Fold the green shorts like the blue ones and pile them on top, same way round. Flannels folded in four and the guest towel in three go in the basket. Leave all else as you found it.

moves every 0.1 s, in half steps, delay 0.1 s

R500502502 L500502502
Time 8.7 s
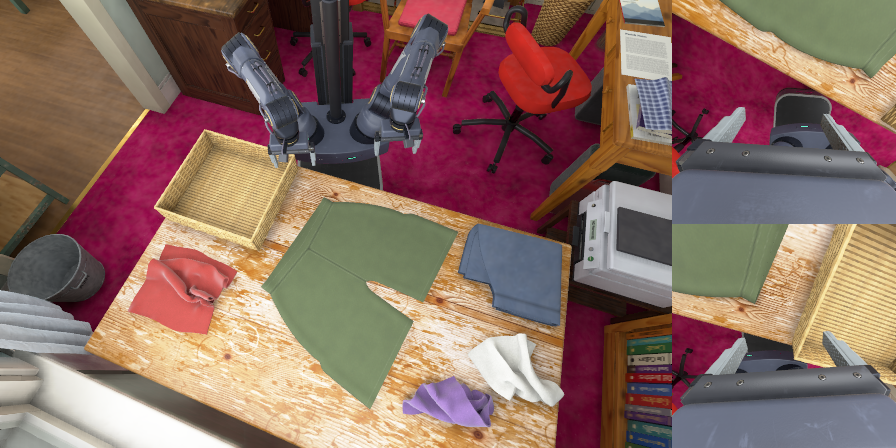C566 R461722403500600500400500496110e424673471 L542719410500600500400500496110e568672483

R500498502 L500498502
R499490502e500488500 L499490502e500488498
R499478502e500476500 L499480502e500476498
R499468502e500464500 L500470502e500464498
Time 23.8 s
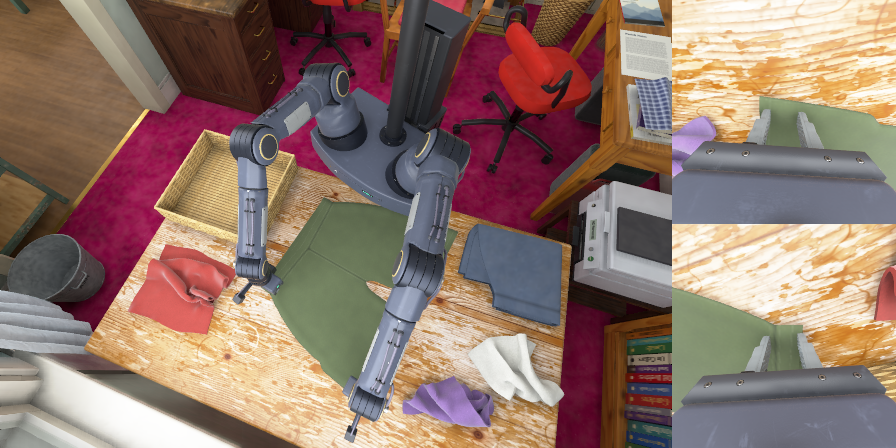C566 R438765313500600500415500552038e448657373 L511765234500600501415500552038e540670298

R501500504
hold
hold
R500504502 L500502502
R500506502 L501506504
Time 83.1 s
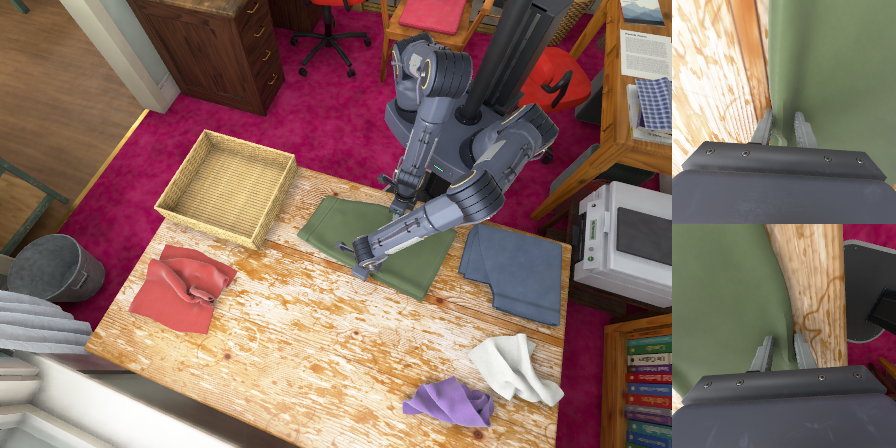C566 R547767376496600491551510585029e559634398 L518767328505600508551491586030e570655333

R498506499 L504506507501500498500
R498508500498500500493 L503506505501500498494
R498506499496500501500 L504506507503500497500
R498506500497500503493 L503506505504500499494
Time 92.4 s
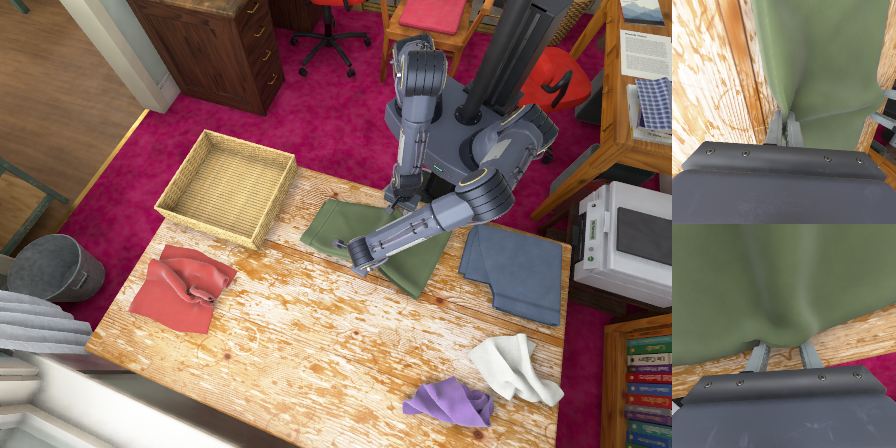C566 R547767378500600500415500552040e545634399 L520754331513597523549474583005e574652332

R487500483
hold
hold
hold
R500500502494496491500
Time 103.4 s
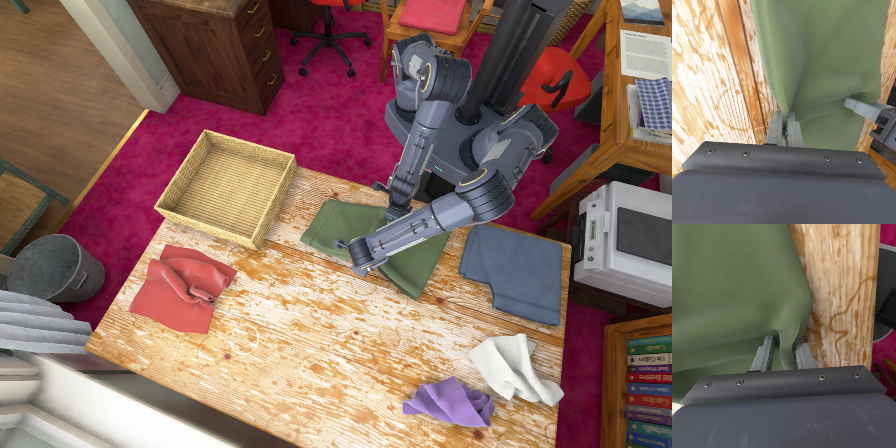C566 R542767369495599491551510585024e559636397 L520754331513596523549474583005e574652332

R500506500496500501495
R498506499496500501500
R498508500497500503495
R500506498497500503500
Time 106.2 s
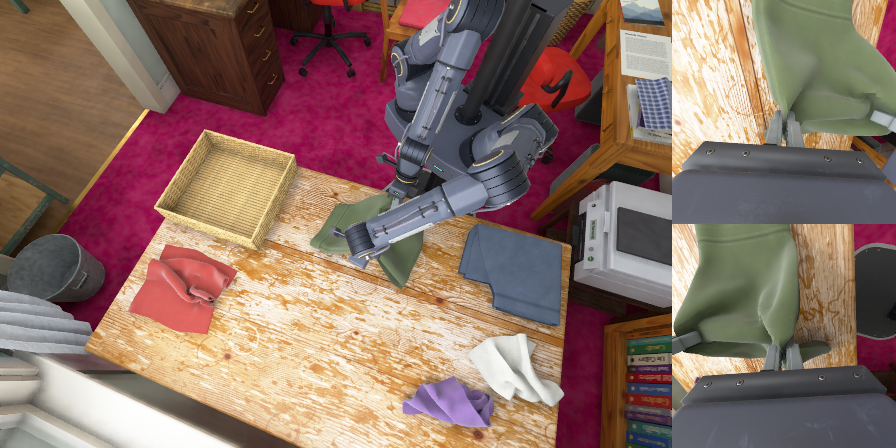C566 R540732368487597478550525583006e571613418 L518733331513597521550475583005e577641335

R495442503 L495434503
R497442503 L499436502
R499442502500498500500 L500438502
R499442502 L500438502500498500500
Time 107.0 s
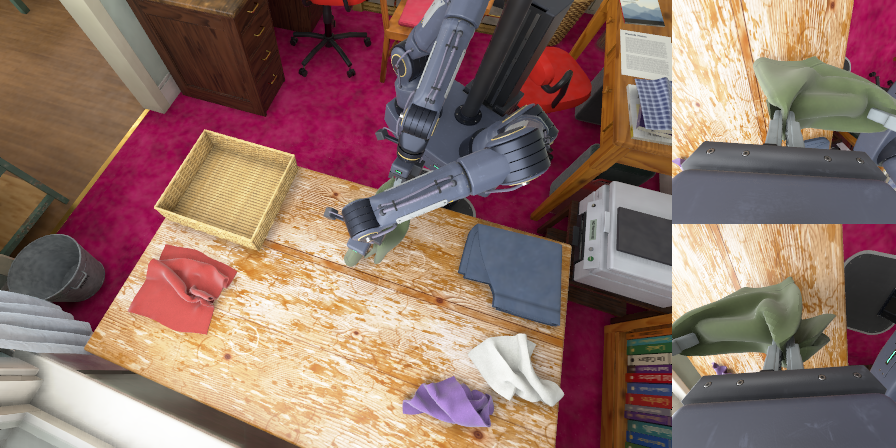C566 R539706369488597478549525584006e574603436 L517706332513597522549475584005e582630340

R499442502500498500500 L502440501
R500442502 L502440501500498500500
R500440502500498500500 L504440501500498500500
R500444502 L504444501500498500500
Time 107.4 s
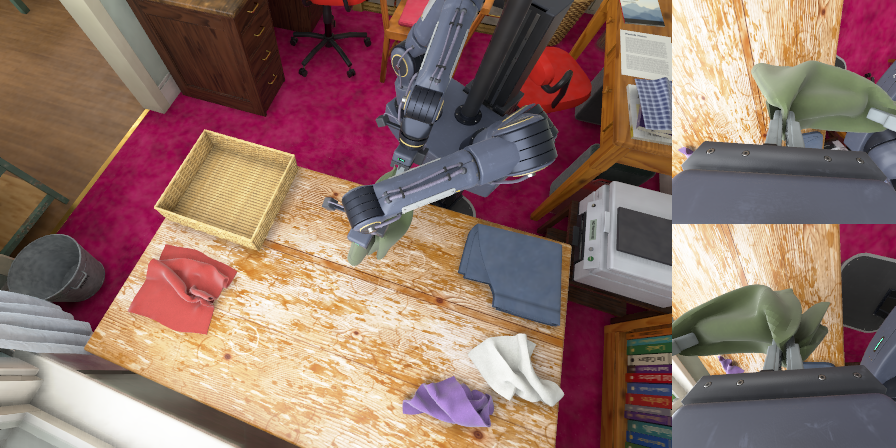C566 R538694369488597478548525584006e574600444 L517693331512597522547475584005e584626343

R501464504 L502464501
hold
hold
hold
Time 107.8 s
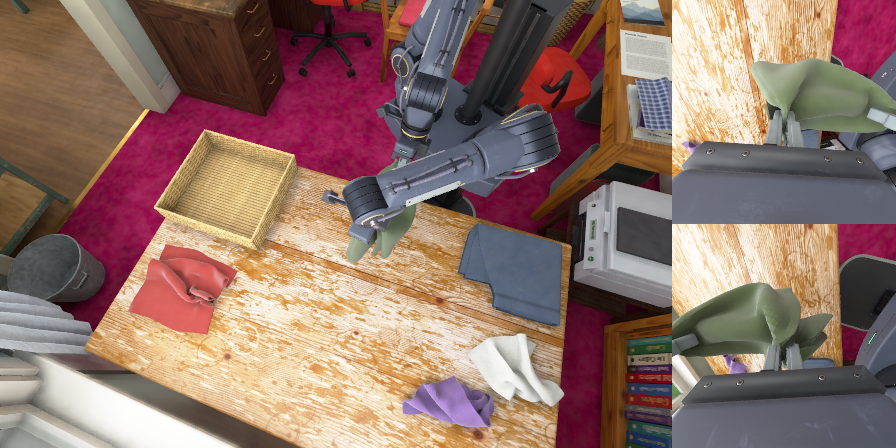C566 R538687369488597478547525584006e573599448 L518686331512597522547475585005e584624344

hold
hold
hold
hold
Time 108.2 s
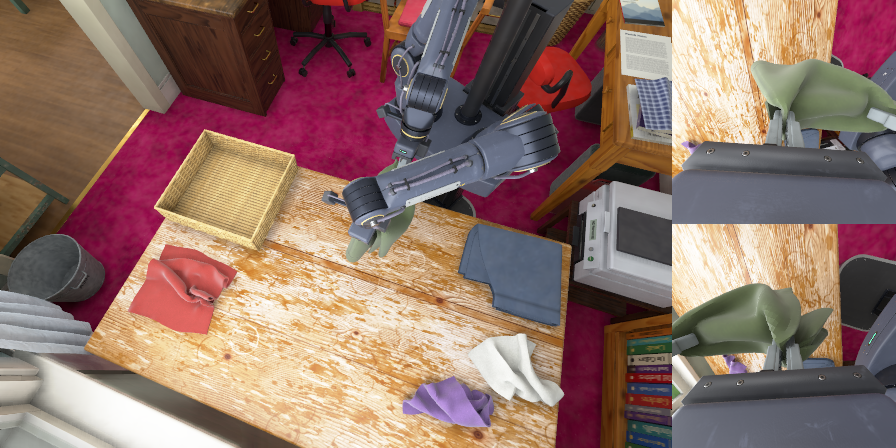C566 R538687369488597478547525584006e573599448 L518687331512597522547475585005e584624344

hold
hold
hold
hold
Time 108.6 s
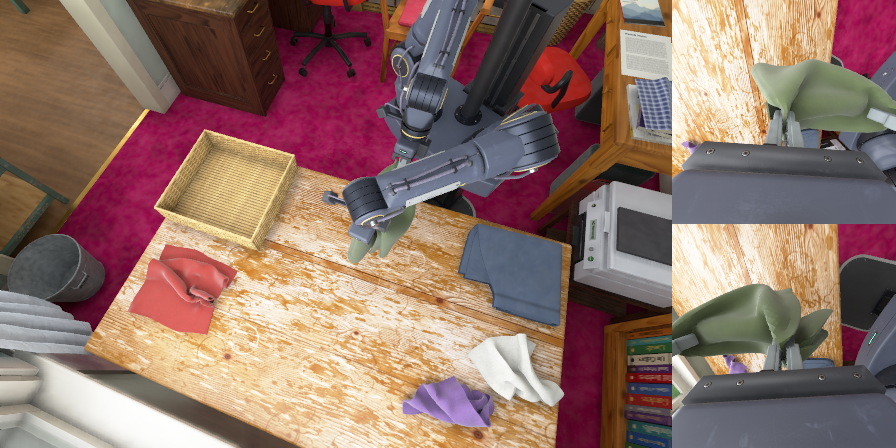C566 R538687369488597478547525584006e573599448 L518687331512597522547475585005e584624344

hold
hold
hold
hold
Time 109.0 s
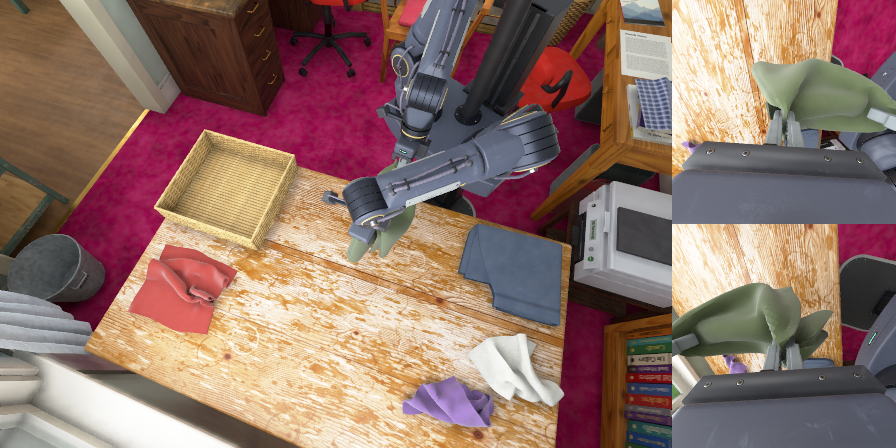C566 R538687369488597478547525584006e573599448 L518687331512597522547475585005e584624344

hold
hold
hold
hold
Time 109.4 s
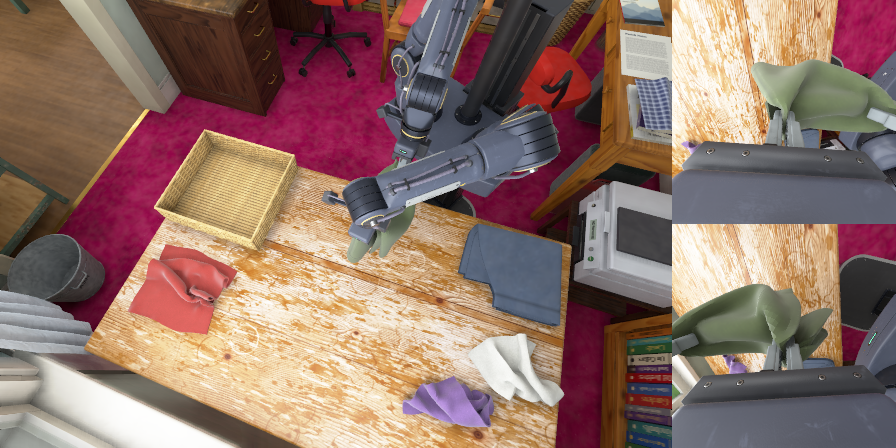C566 R538687369488597478547525584006e573599448 L518687331512597522547475585005e584624344

hold
hold
hold
hold
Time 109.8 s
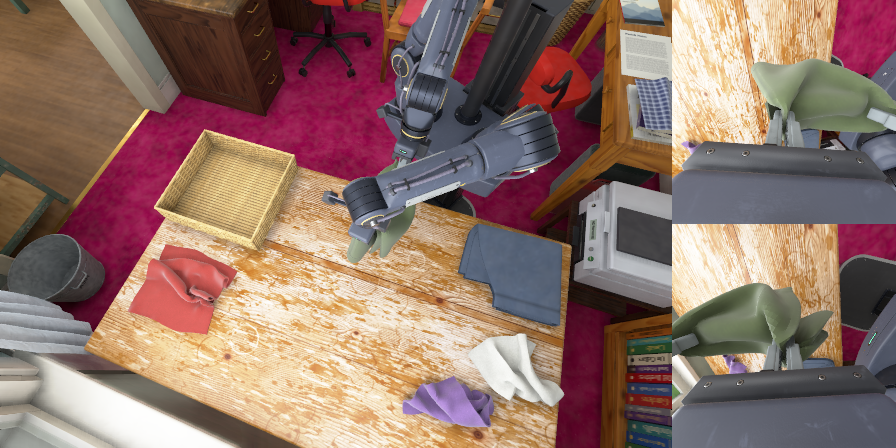C566 R538687369488597478547525584006e573599448 L518687331512597522547475585005e584624344

hold
hold
hold
hold
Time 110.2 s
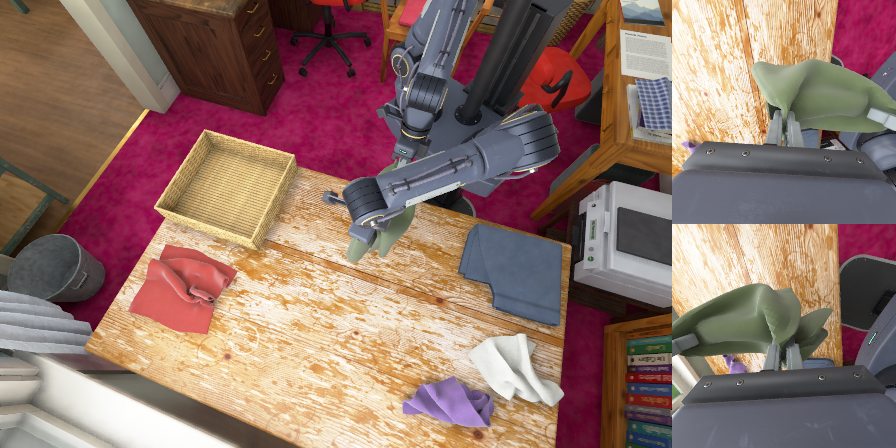C566 R538687369488597478547525584006e573599448 L518687331512597522547475585005e584624344

hold
hold
hold
hold
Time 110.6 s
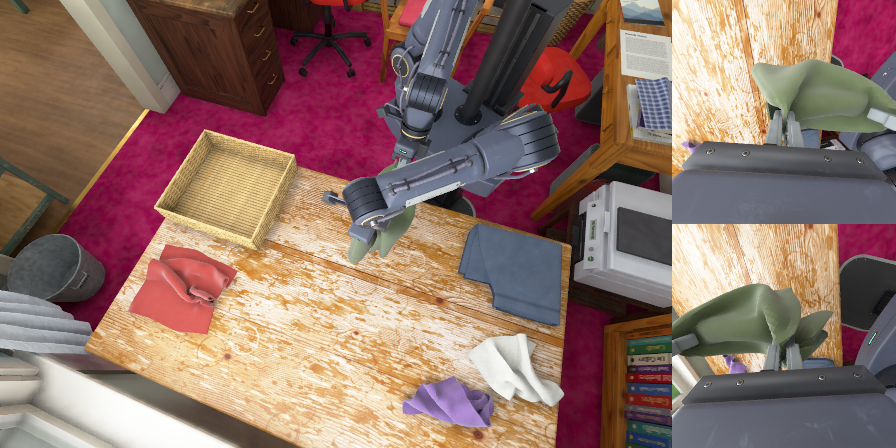C566 R538687369488597478547525584006e573599448 L518687331512597522547475585005e584624344

hold
hold
hold
hold
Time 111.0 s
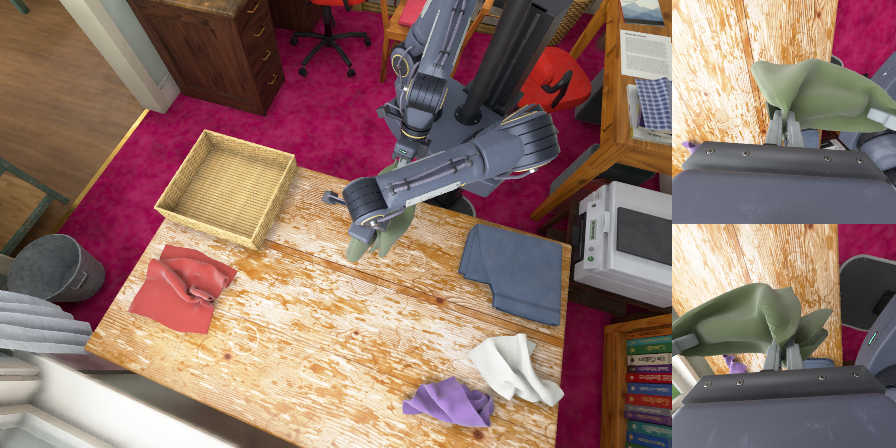C566 R538687369488597478547525584006e573599448 L518687331512597522547475585005e584624344

hold
hold
hold
hold
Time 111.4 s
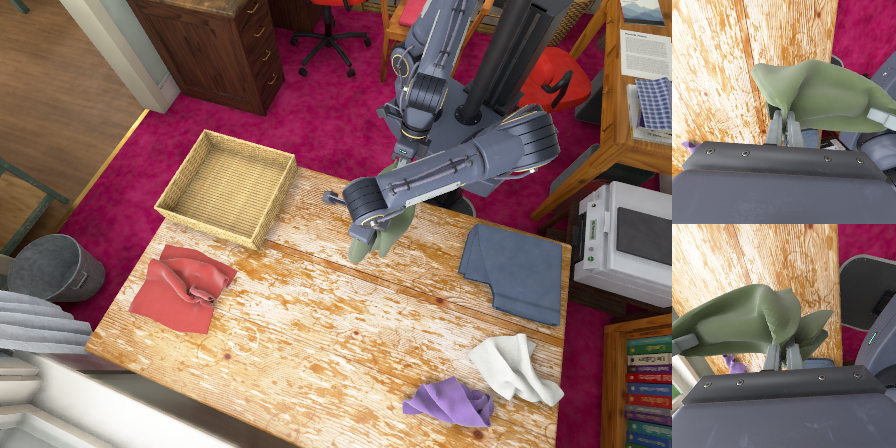C566 R538687369488597478547525584006e573599448 L518687331512597522547475585005e584624344

hold
hold
hold
hold
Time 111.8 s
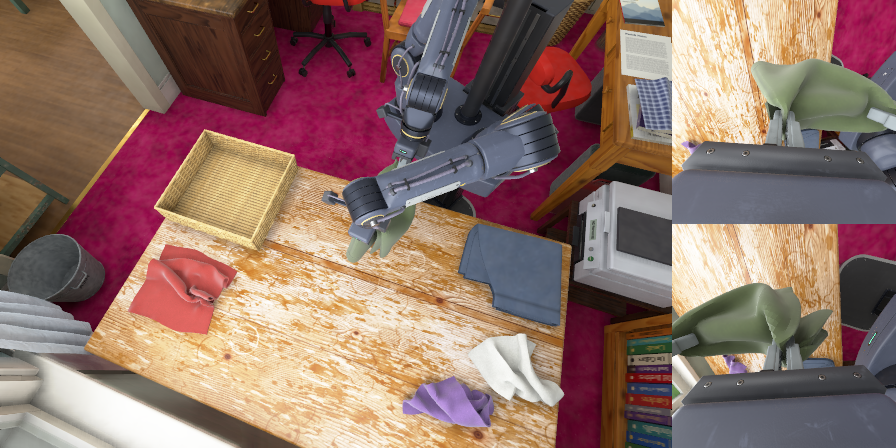C566 R538687369488597478547525584006e573599448 L518687331512597522547475585005e584624344

hold
hold
hold
hold
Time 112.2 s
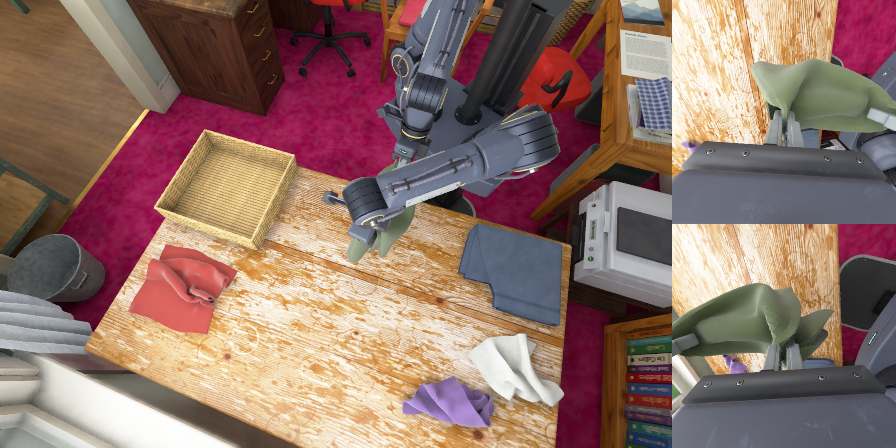C566 R538687369488597478547525584006e573599448 L518687331512597522547475585005e584624344

hold
hold
hold
hold
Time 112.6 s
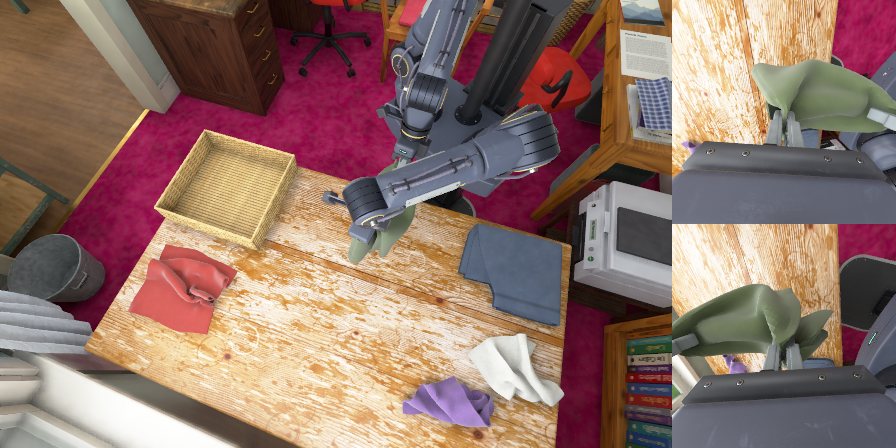C566 R538687369488597478547525584006e573599448 L518687331512597522547475585005e584624344

hold
hold
hold
hold
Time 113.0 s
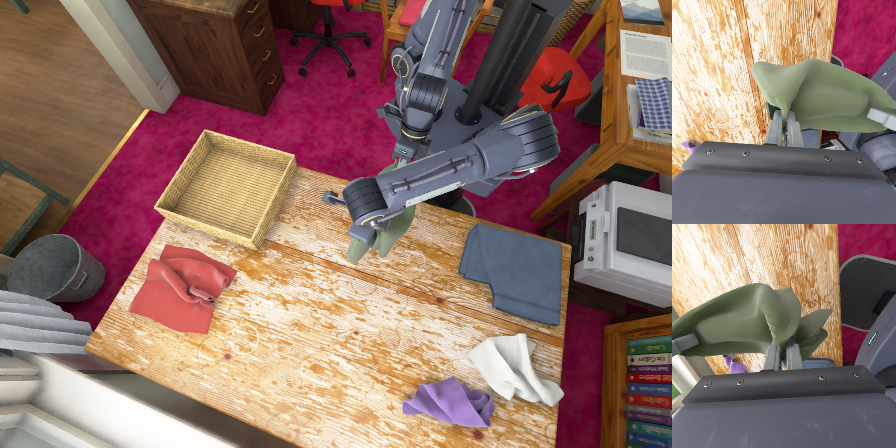C566 R538687369488597478547525584006e573599448 L518687331512597522547475585005e584624344

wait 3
R489496505500488502500 L505496497500490502500
R479492507501478504500 L508492492501478504500
R473490507501474504500 L512492489501474504500
R473490507501474504500 L512492491501474504500
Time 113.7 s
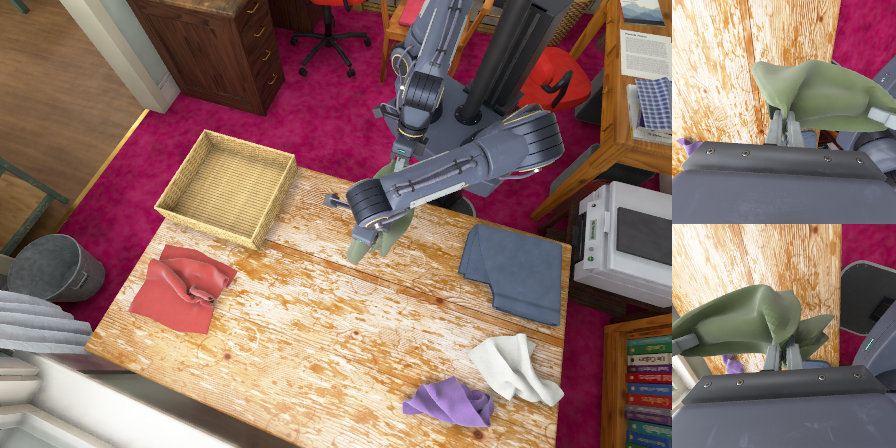C566 R536687369489597477540525588006e571598449 L518686330509597523541475588005e586623343

R474492504501474504500 L512492491499474504500
R476492504501474504500 L512492491499474504500
R476492504501476504490 L513494493501476504500
R476492504501476504500 L513494493501476504500
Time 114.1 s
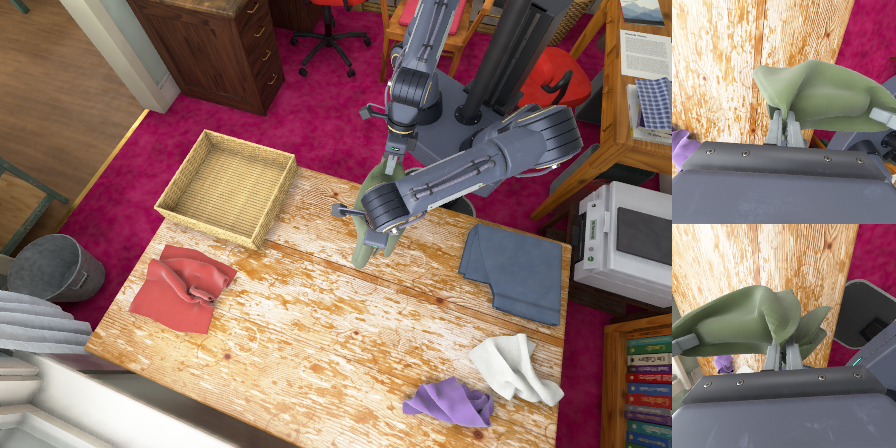C566 R530685370490597476522526594006e564597450 L521684328502597524524476594005e592620343

R476492504501474504500 L513494495501474504500
R476492502501474504500 L512492497501474504500
R476494502501474504500 L512492499501474504500
R478496502501474504500 L514494499501474504500
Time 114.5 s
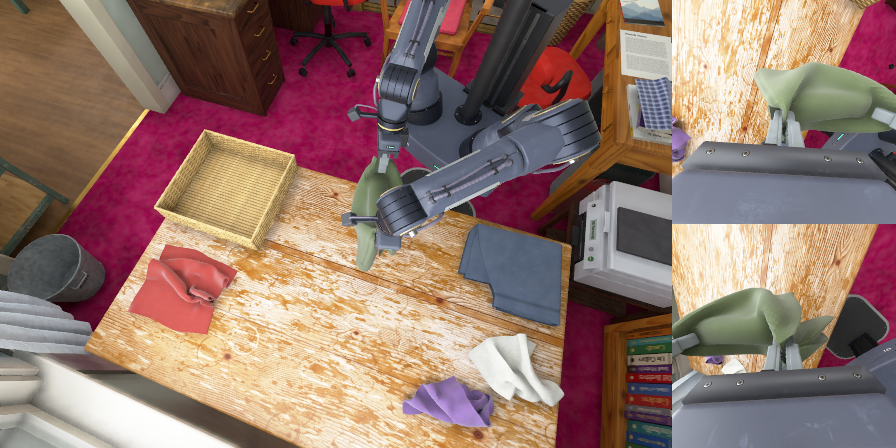C566 R525683370492596475503525597005e559597451 L523683326495597525507476597005e597617344

R478496502499474504500 L514496499499474504500
R478494502499474504500 L515496500500474506500
R479494499500474506500 L515496502498474507500
R479496497498474507500 L515496502498474507500
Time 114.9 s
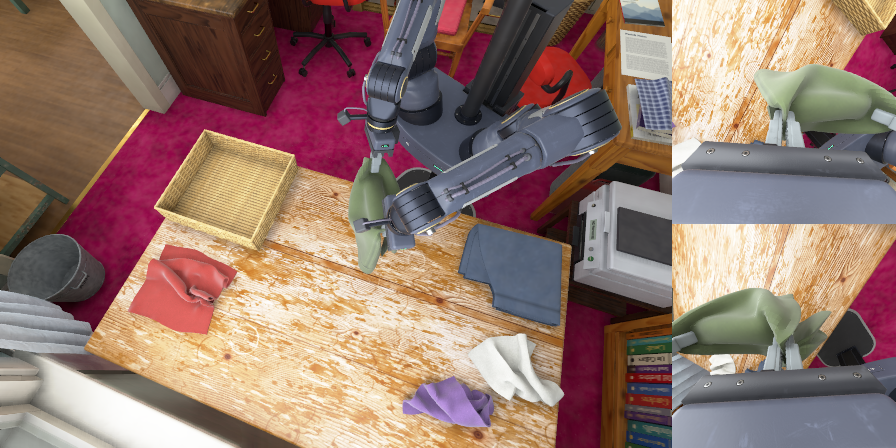C566 R520682369494596474484525595005e553596451 L526682325487596523489475596005e603613345

R479496497498474507500 L515494502498474507500
R478496495498474507500 L515496502496474507500
R480496493498474507500 L517496502496474507500
R479496491496474507500 L517496504498474507500
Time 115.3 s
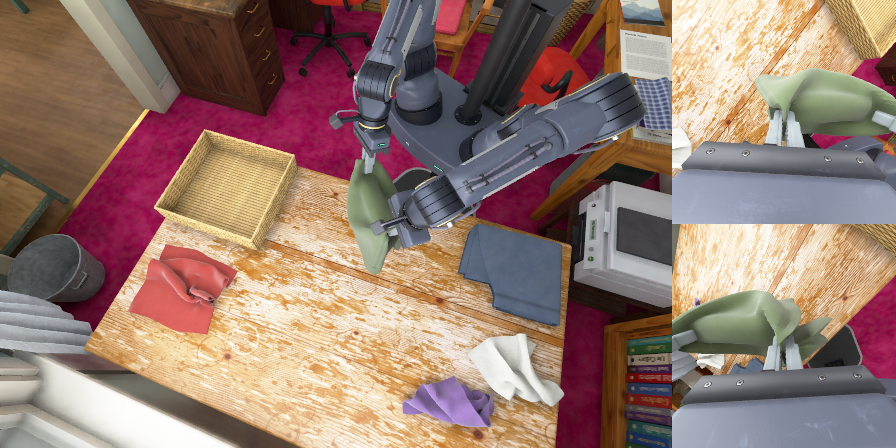C566 R515681368495596471465525590005e549597451 L529681326478596518472476593005e611609349

R479496491496474507500 L518496506498474507500
R479498491498474507500 L518496508498474507500
R481498488498474507500 L518496508496474507500
R481498488498472507500 L520496507495474505500
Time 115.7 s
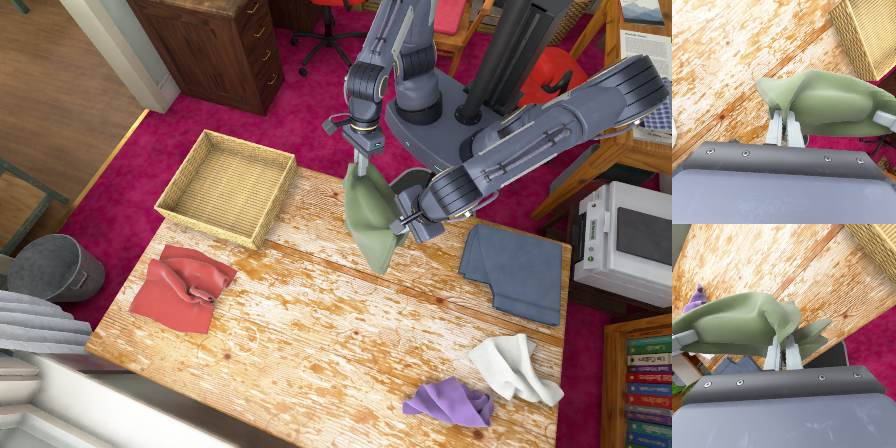C566 R511680365496595468447525581005e545597450 L532680326470595511456476587005e618605354

R481498488496474507500 L521498509497474505500
R483498488498476507500 L519498510498476507500
R490500492499484504500 L512498507497484505500
hold
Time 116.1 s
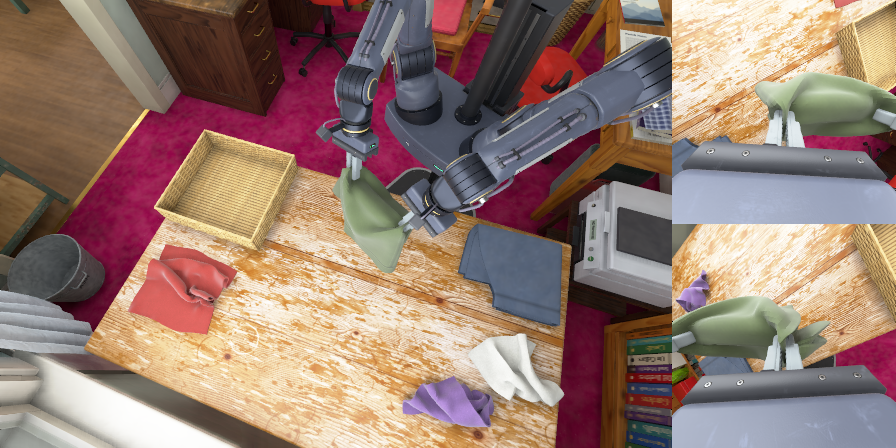C566 R506679362498594465430524568005e541599448 L537679328464593502441475577005e625602360

hold
hold
hold
hold
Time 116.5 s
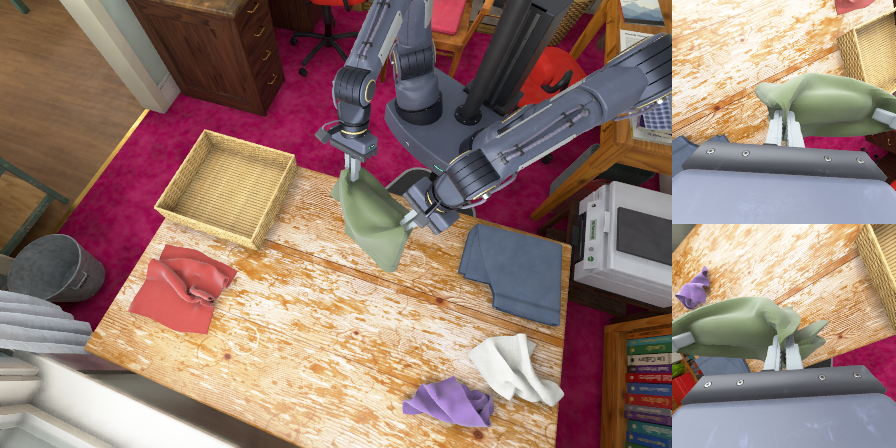C566 R506679361498594465430524567005e541599448 L537679328464593501440476576005e625602360

hold
hold
B499501501
B495505508
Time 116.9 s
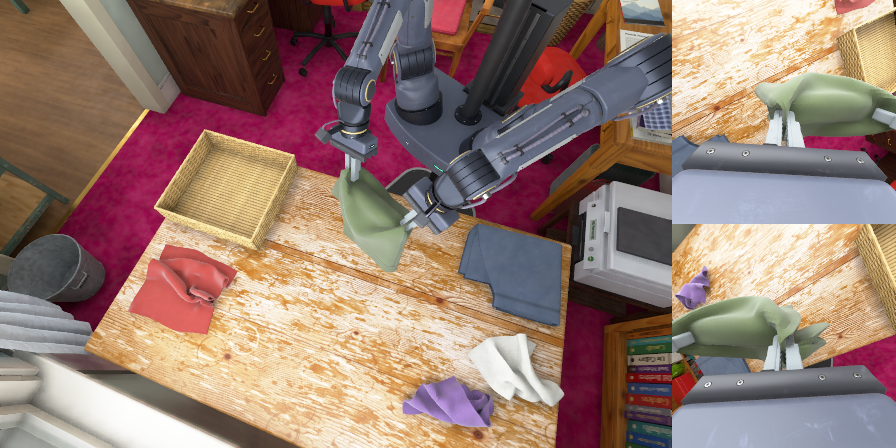C566 R506679361498594465430524567005e541599448 L537679328464593502440476576005e625602360

B486512519
B476520532
B466527544
B459533555
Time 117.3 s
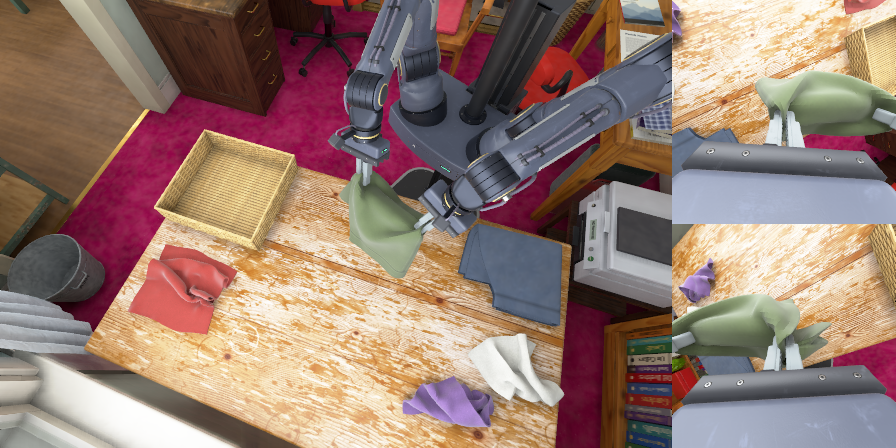C566 R517679357500594465427524563005e547599446 L549679325465594500436476573005e637602362

L506500500 B453537563
B449539568
B449539568
B449539568
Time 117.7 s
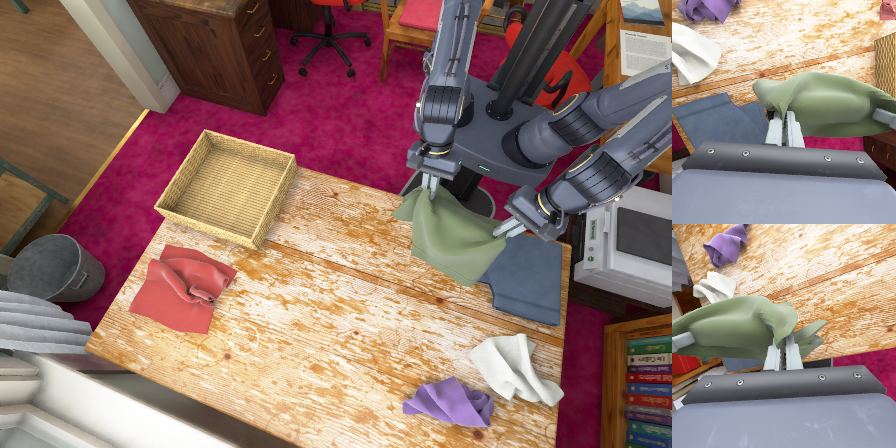C566 R559679346506594466416523549005e572599439 L596679320465593493424475560005e675602372

L500500502500500500500 B452537564
B456535559
B463530550
B471524539
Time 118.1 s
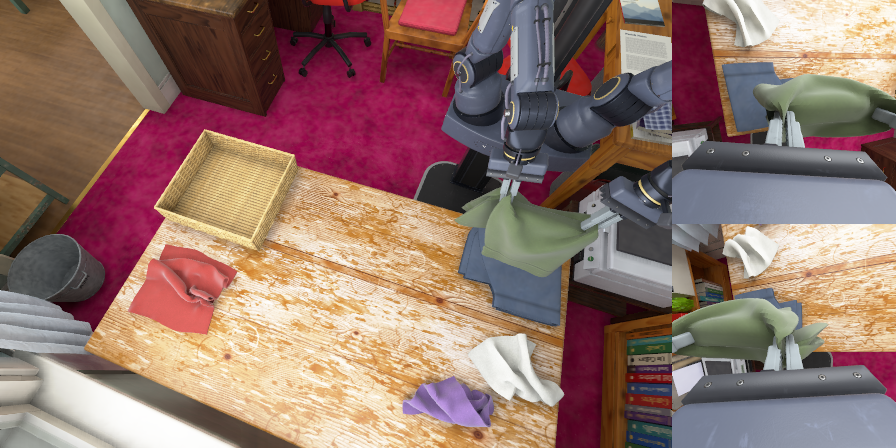C566 R608679343513594468408523531005e604599436 L650679325466593486413475543005e719602394

L494502501 B480516527
B490508514
hold
hold
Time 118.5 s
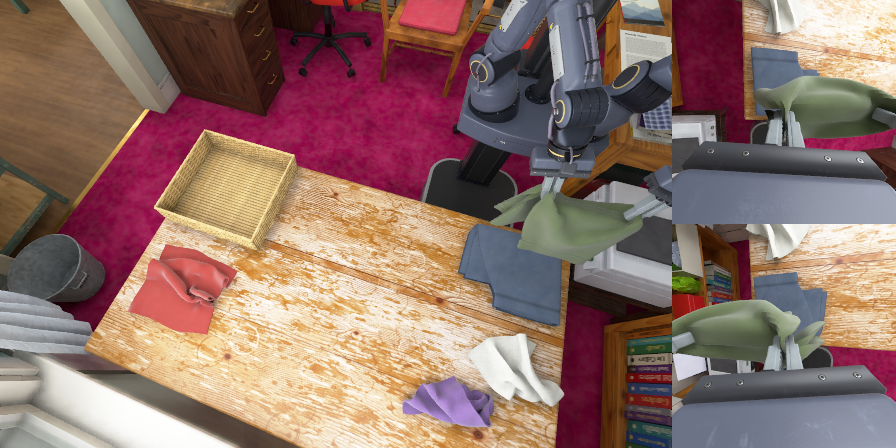C566 R624679344515594469406523525005e611599436 L667679330467593484411475537005e728602400

hold
hold
hold
hold
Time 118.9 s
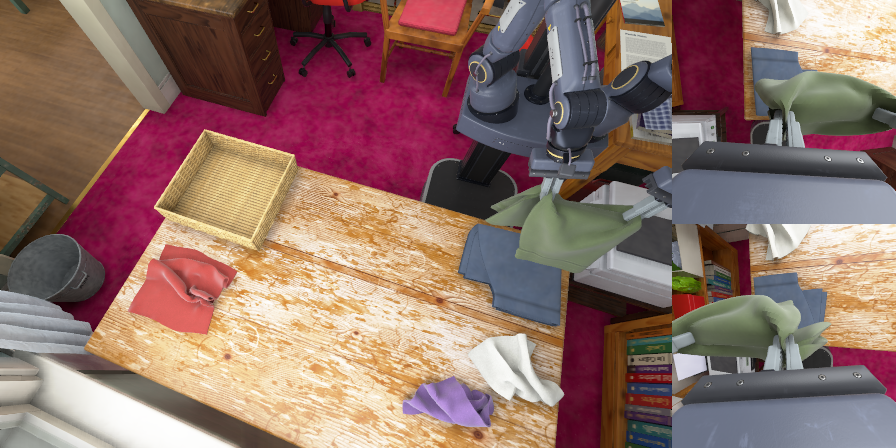C566 R623679344515594469406524525005e611599436 L666679329468593484411475537005e728602400

hold
hold
hold
hold
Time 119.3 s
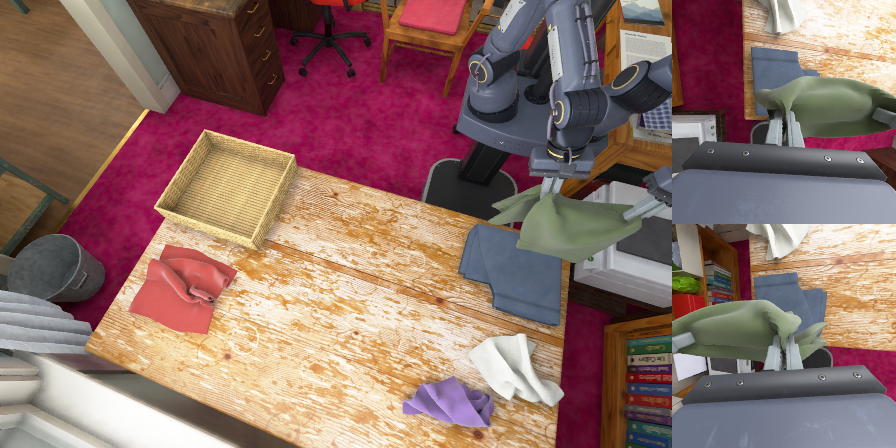C566 R623679344515594469406524525005e611599436 L666679329468593484411475537005e728602400

hold
hold
hold
hold
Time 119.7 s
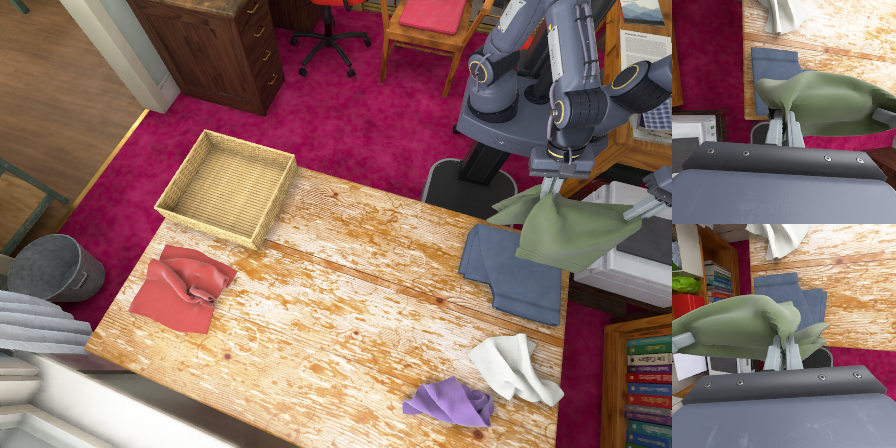C566 R623679344515594469406524525005e611599436 L666679329468593484411475537005e728602400

hold
hold
hold
hold
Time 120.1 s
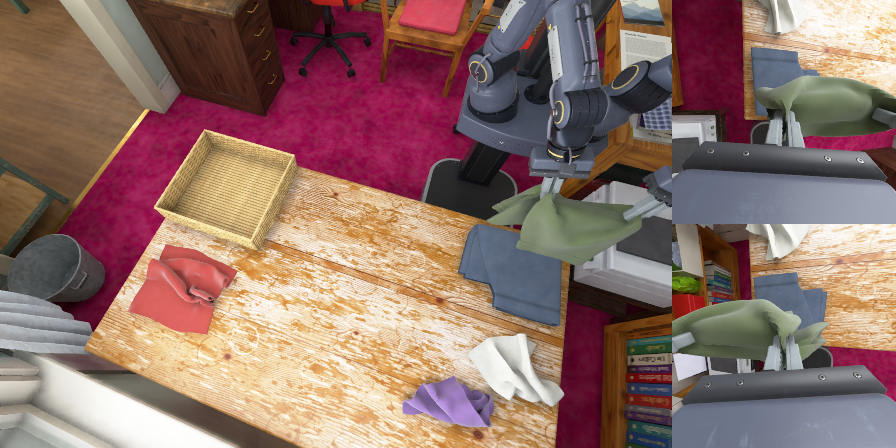C566 R623679344515594469406524525005e611599436 L666679329468593484411475537005e728602400

hold
hold
hold
hold
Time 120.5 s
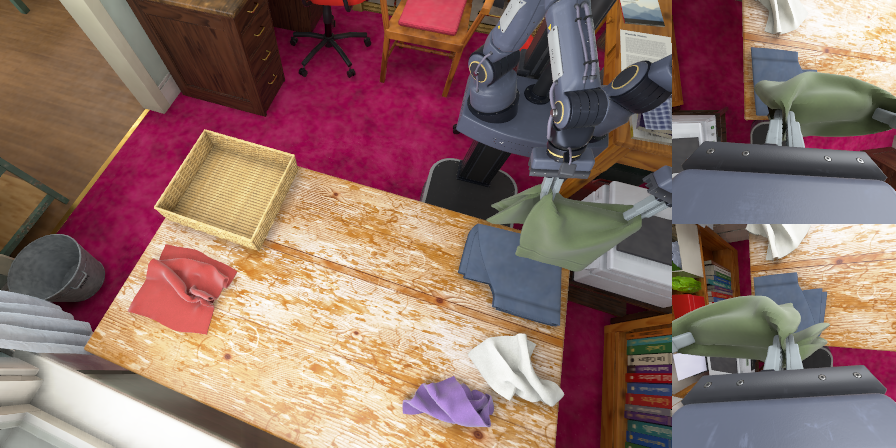C566 R623679344515594469406524525005e611599436 L666679329468593484411475537005e728602400

hold
hold
hold
hold
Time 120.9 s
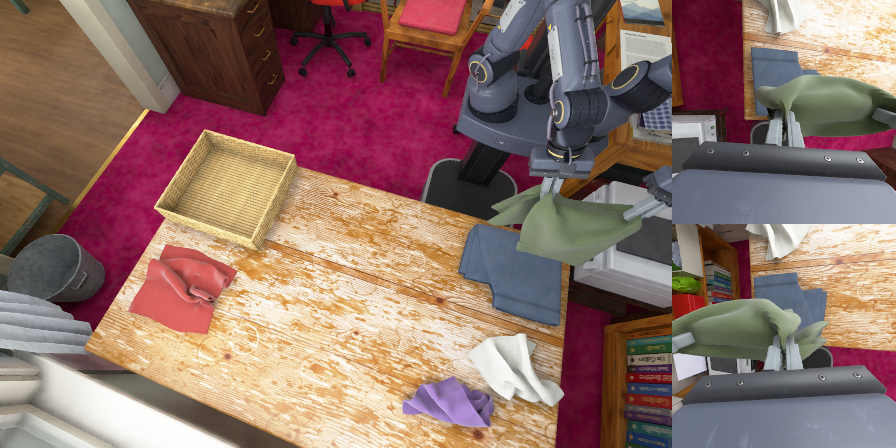C566 R623679344515594469406524525005e611599436 L666679329468593484411475537005e728602400

hold
hold
hold
hold
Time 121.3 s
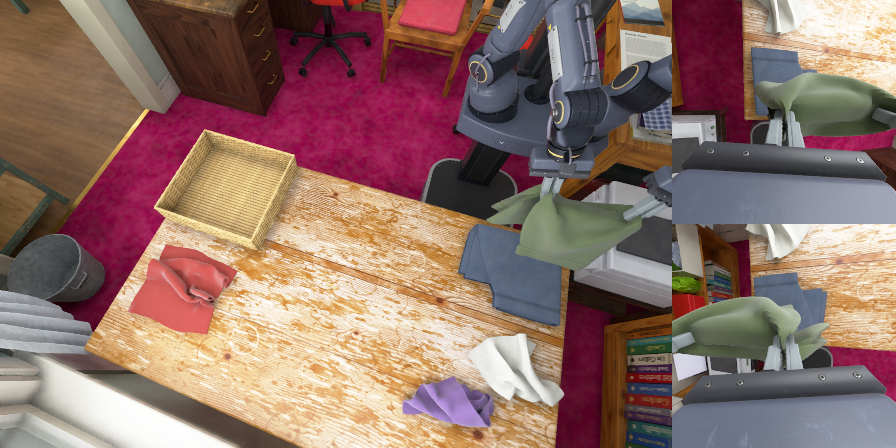C566 R623679344515594469406524525005e611599436 L666679329468593484411475537005e728602400

hold
hold
hold
hold
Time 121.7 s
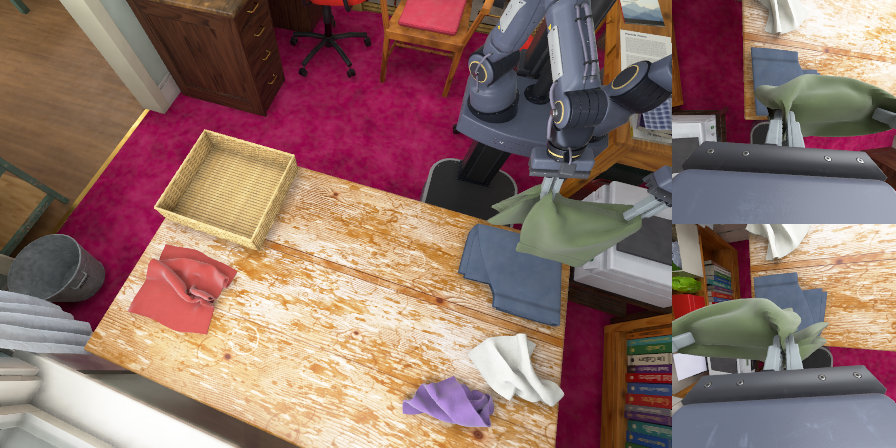C566 R623679344515594469406524525005e611599436 L666679329468593484411475537005e728602400

hold
hold
hold
hold
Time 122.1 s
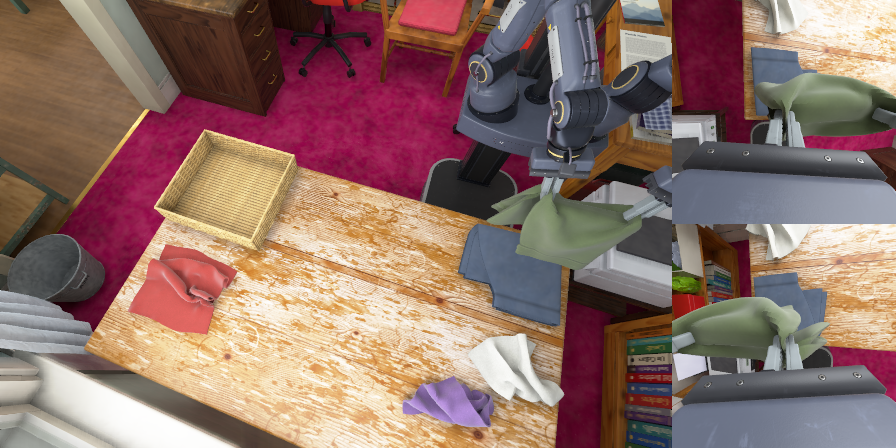C566 R623679344515594469406524525005e611599436 L666679329468593484411475537005e728602400

hold
hold
hold
hold
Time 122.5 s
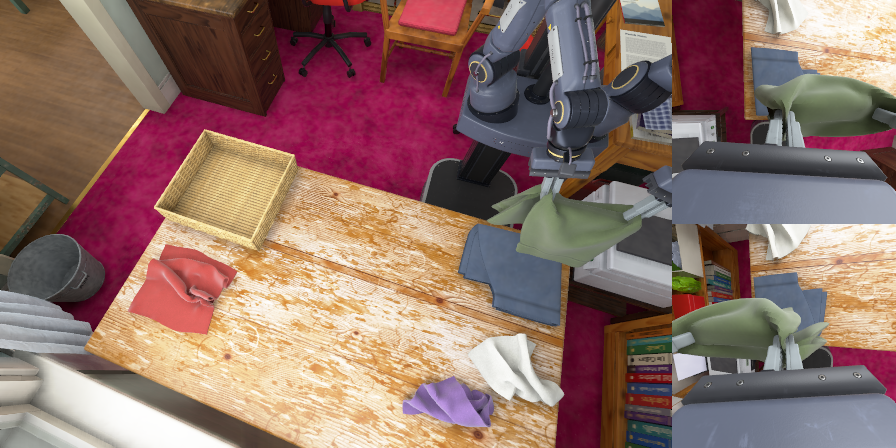C566 R623679344515594469406524525005e611599436 L666679329468593484411475537005e728602400

hold
hold
hold
hold
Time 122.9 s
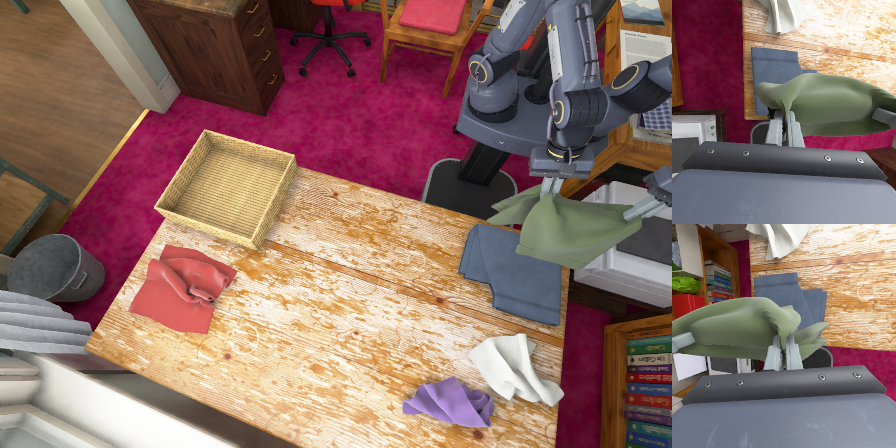C566 R623679344515594469406524525005e611599436 L666679329468593484411475537005e728602400

hold
hold
hold
R488502476492500502500 L487502474492500502500
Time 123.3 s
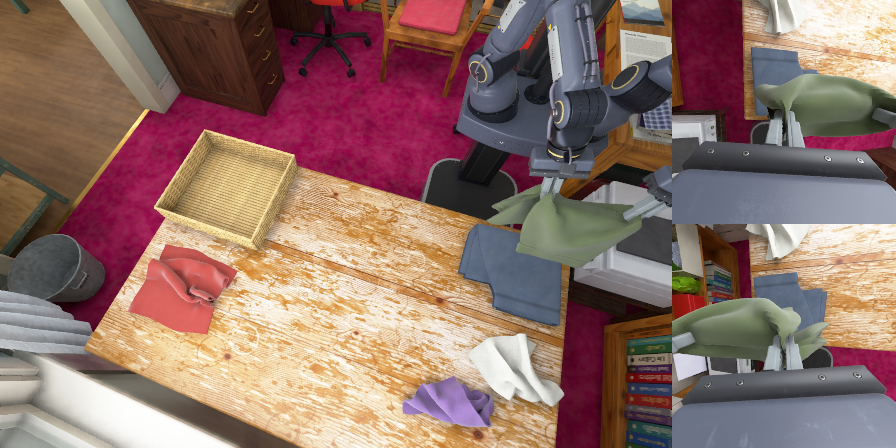C566 R623679344515594469406524525005e611599436 L666679329468593484411475537005e728602400

R477504448486500503500 L477504448486500503500
R471508435483500506500 L471508435484500504500
R471508435481500507500 L473508435483500506500
R475508440481500507500 L477508442481498507500
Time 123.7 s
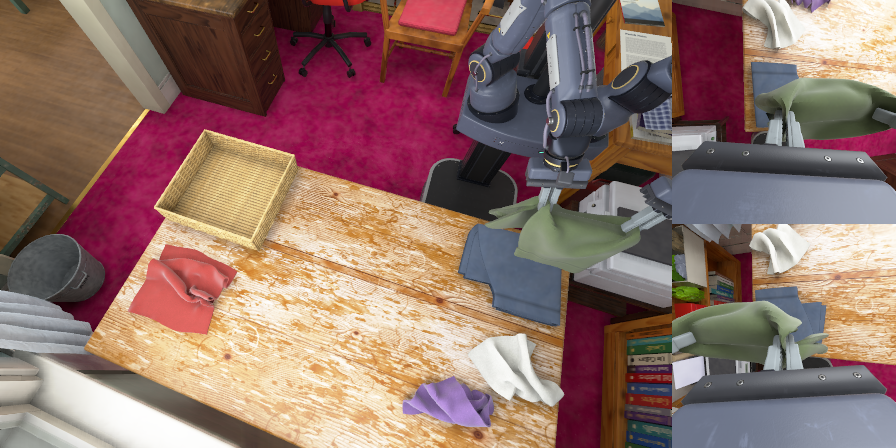C566 R620680334513591462406523523005e612601431 L662680320466591478411476539005e725604395

R475510442481500505500 L478508444481498505500
R477510448481498505500 L478508446481500505500
R477510450483498506500 L477510448481500507500
R480512452485500506500 L480512452483500506500
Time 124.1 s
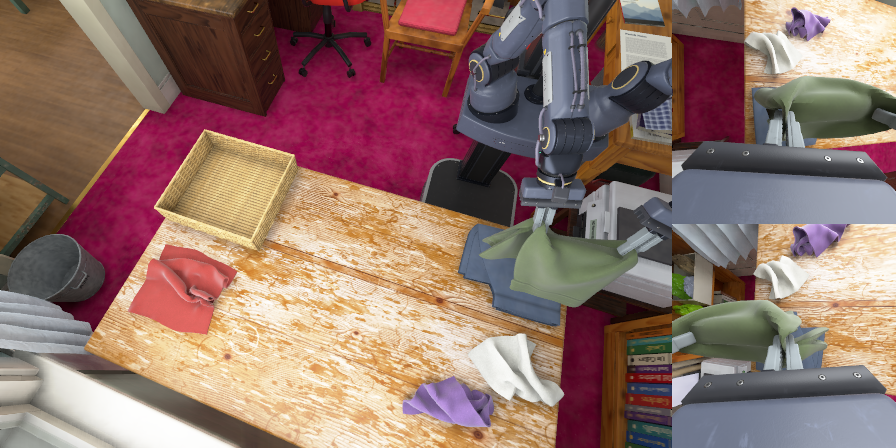C566 R614682322510586450405523520005e611604424 L657682307462586466412478542005e722606388

R480514453485500506500 L482514453484500504500
R482516453485500506500 L484516452484498504500
R481518455484500504500 L483518457487498505500
R483522459484500504500 L483520459487500505500
